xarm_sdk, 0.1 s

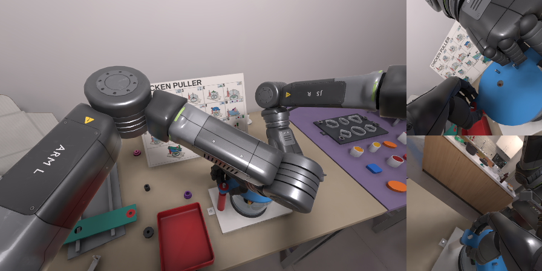R 414 -197 134, -4 -2 -100, -94 -34 4, 30, tips 16 25 124, 24 70 125, 7 70 125, -10 43 56, -22 42 51. L 355 -42 136, 2 26 -96, -93 -36 -11, 28, tips 15 -26 124, 21 -69 125, 4 -68 125, -12 -60 120, -28 -66 110. Base. Camera 86 5 546, 75 6 -66, 8 -100 0
right.set_servo_cartesian([413.8, -196.7, 134.3, 177.7, -0.3, -70.2])
right.set_gripper_position(265)
right.move_thumb(15.6, 24.9, 123.9)
right.move_index(23.9, 69.9, 125.1)
right.move_middle(6.7, 69.9, 125.2)
right.move_ring(-10.5, 42.6, 56.1)
right.move_little(-22.0, 41.7, 50.7)
left.set_servo_cartesian([355.0, -42.3, 136.5, -173.4, 13.9, -67.4])
left.set_gripper_position(245)
left.move_thumb(15.2, -25.9, 123.8)
left.move_index(21.5, -69.2, 125.4)
left.move_middle(3.6, -68.0, 124.5)
left.move_ring(-11.8, -60.1, 120.2)
left.move_little(-28.1, -65.8, 109.5)
base.move(0.0, 0.0, 0.0)

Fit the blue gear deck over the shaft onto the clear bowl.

right.set_servo_cartesian([413.0, -197.0, 132.0, 177.6, -0.4, -70.2])
right.set_gripper_position(134)
right.move_thumb(16.6, 41.0, 119.7)
right.move_index(23.3, 63.4, 124.2)
right.move_middle(6.0, 62.8, 122.8)
right.move_ring(-10.5, 43.4, 55.3)
right.move_little(-21.4, 41.3, 50.8)
left.set_servo_cartesian([355.1, -42.5, 135.4, -173.3, 13.8, -67.0])
left.set_gripper_position(116)
left.move_thumb(24.1, -63.0, 107.8)
left.move_index(20.0, -43.8, 116.2)
left.move_middle(4.0, -59.0, 122.3)
left.move_ring(-11.8, -59.9, 120.1)
left.move_little(-28.0, -65.7, 109.5)
base.move(-0.1, 0.0, 0.0)
